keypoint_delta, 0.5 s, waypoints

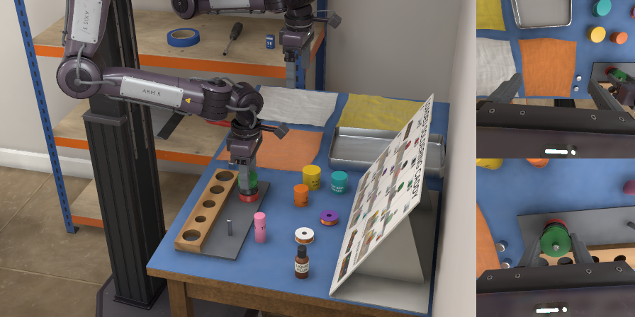R -15 908 1337, 0 100 0, -28 0 -96, 47. L 119 731 1530, 0 100 0, -37 0 -93, 110. Base. Camera 1755, -2 54 84, 100 4 0

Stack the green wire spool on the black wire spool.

R500501500503499514496499489 L500500500 B500500500
